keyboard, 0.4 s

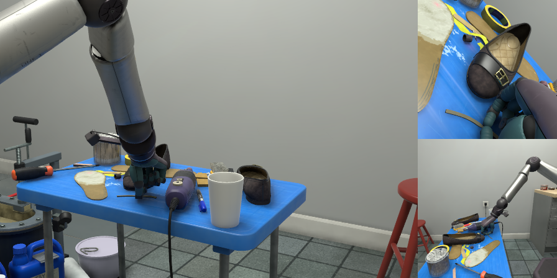R -153 428 1206, 0 100 3, 12 -3 99, 0, tips 18 35 106, 20 49 107, 7 44 65, -9 41 58, -21 40 53. Camera 424, 0 23 97, 100 -1 0

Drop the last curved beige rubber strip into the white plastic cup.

> r12 thumb 0 2 -1 middle 0 1 0 ring -1 1 -1
